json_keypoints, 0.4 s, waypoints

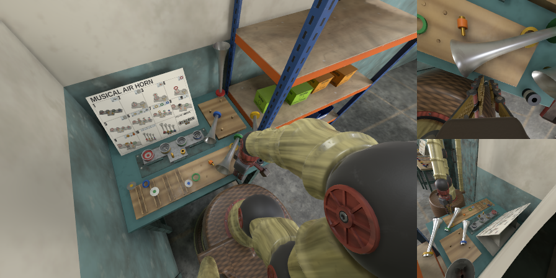R 222 -69 24, 0 0 -100, 45 -89 0, 12. Camera 34 165 775, 47 -20 -86, -39 -92 0
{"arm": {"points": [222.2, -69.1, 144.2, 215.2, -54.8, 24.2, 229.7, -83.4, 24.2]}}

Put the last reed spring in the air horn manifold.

{"arm": {"points": [228.9, -63.1, 223.9, 222.3, -49.6, 103.9, 235.9, -76.5, 103.9]}}
